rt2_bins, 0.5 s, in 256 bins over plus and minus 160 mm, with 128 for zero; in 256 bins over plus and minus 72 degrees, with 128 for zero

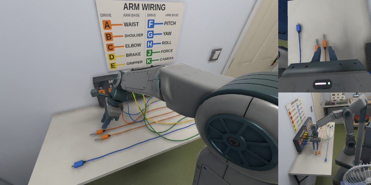R 316 352 59, -22 44 -87, 90 44 0, 26. Base. Head 6 36. Camera 11 160 463, 81 9 -58, 11 -99 0

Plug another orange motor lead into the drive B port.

0 124 135 118 128 128 129 195 128 128 128 128 128
